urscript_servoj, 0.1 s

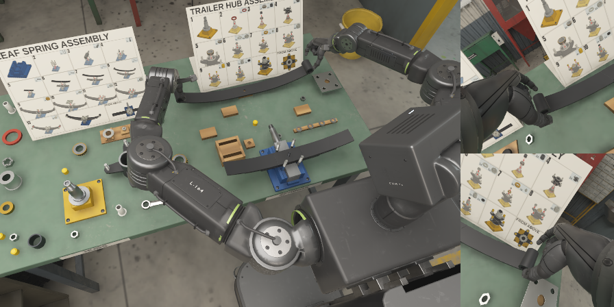R joints 90 37 -103 64 89 -40 34, 701 -215 116, -1 26 -97, 100 0 -1, 38, tips 12 4 104, 13 74 105, 6 36 62, -8 34 55, -18 33 50. L joints 93 43 -108 66 96 -38 27, 688 266 122, -1 -25 -97, -100 1 1, 38, tips 13 -5 105, 13 -74 105, 6 -36 62, -8 -34 56, -18 -33 50. Torso joints 708. Base. Camera -39 351 988, 45 -17 -88, -30 -95 3
servoj([1.5738, 0.6454, -1.7997, 1.1102, 1.5576, -0.6919, 0.6016]) # right
rq_move(135) # right
set_thumb([0.012, 0.004, 0.104]) # right
set_index([0.013, 0.074, 0.105]) # right
set_middle([0.006, 0.036, 0.062]) # right
set_ring([-0.008, 0.034, 0.055]) # right
set_little([-0.018, 0.033, 0.050]) # right
servoj([1.6314, 0.7534, -1.8787, 1.1493, 1.6838, -0.6678, 0.4725]) # left
rq_move(135) # left
set_thumb([0.013, -0.005, 0.105]) # left
set_index([0.013, -0.074, 0.105]) # left
set_middle([0.006, -0.036, 0.062]) # left
set_ring([-0.008, -0.034, 0.056]) # left
set_little([-0.018, -0.033, 0.050]) # left
set_torso([0.708])
set_base([0.000, 0.000, 0.0000])

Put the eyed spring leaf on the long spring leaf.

servoj([1.5590, 0.6312, -1.7936, 1.0780, 1.5605, -0.6778, 0.5934]) # right
set_thumb([0.013, 0.005, 0.104]) # right
set_middle([0.006, 0.037, 0.062]) # right
servoj([1.5791, 0.7009, -1.8348, 1.0149, 1.7438, -0.6601, 0.3684]) # left
set_index([0.012, -0.073, 0.105]) # left
set_little([-0.017, -0.033, 0.050]) # left
set_base([0.000, 0.000, 0.0001])
